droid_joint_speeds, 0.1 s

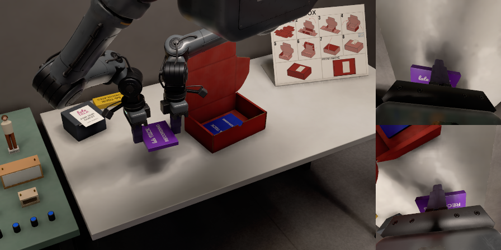R joints 28 11 -77 80 -66 -57 64, 273 14 120, 0 2 -100, -96 27 1, 0. L joints 27 32 -70 91 -64 -48 21, 309 137 122, -1 -3 -100, 96 -27 0, 0. Torso joints 687. Base. Camera -738 749 1045, 64 -50 -59, -62 -78 -1

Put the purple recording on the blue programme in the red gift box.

[0.01, 0.00, 0.00, 0.00, 0.00, 0.00, 0.00, 1.00, 0.01, -0.01, 0.00, -0.01, 0.00, 0.00, 0.00, 1.00, 0.000, -0.011, -0.007, 0.00]
